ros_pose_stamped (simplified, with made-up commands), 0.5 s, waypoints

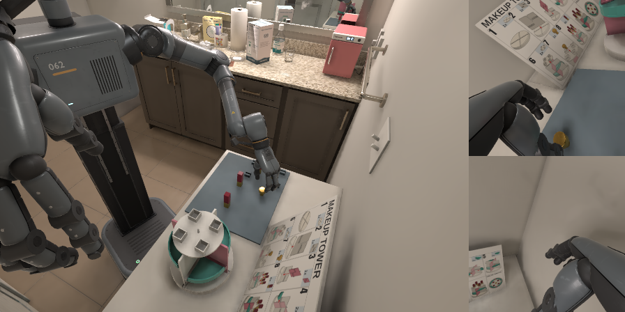R 701 -168 579, -3 23 -97, 86 -49 -14, 96, tips 17 -13 122, 29 106 123, 6 107 125, -18 107 121. L 563 336 88, 0 -2 -100, -98 18 -1, 51, tips 16 -13 123, 27 -80 125, 6 -80 124, -13 -40 66. Camera 910 -172 769, -52 52 -68, 69 72 3
right_pose: {position: {x: 0.7015, y: -0.1681, z: 0.5785}, orientation: {x: -0.862, y: -0.493, z: -0.047, w: 0.108}}
right_gripper: {position: 0.0960}
right_thumb: {thumb_x: 0.0168, thumb_y: -0.0127, thumb_z: 0.1219}
right_index: {index_x: 0.0291, index_y: 0.1060, index_z: 0.1235}
right_middle: {middle_x: 0.0056, middle_y: 0.1070, middle_z: 0.1246}
right_ring: {ring_x: -0.0180, ring_y: 0.1068, ring_z: 0.1211}
left_pose: {position: {x: 0.5630, y: 0.3356, z: 0.0880}, orientation: {x: 0.639, y: -0.769, z: 0.011, w: 0.006}}
left_gripper: {position: 0.0506}
left_thumb: {thumb_x: 0.0164, thumb_y: -0.0129, thumb_z: 0.1235}
left_index: {index_x: 0.0266, index_y: -0.0800, index_z: 0.1248}
left_middle: {middle_x: 0.0056, middle_y: -0.0800, middle_z: 0.1242}
left_ring: {ring_x: -0.0131, ring_y: -0.0402, ring_z: 0.0663}

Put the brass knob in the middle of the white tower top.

right_pose: {position: {x: 0.7016, y: -0.1686, z: 0.5785}, orientation: {x: -0.862, y: -0.493, z: -0.047, w: 0.108}}
left_pose: {position: {x: 0.5624, y: 0.3395, z: 0.0771}, orientation: {x: 0.640, y: -0.768, z: 0.009, w: 0.004}}
left_gripper: {position: 0.0513}
left_thumb: {thumb_x: 0.0165, thumb_y: -0.0123, thumb_z: 0.1235}
left_index: {index_x: 0.0266, index_y: -0.0809, index_z: 0.1247}
left_middle: {middle_x: 0.0056, middle_y: -0.0808, middle_z: 0.1247}
left_ring: {ring_x: -0.0133, ring_y: -0.0401, ring_z: 0.0656}
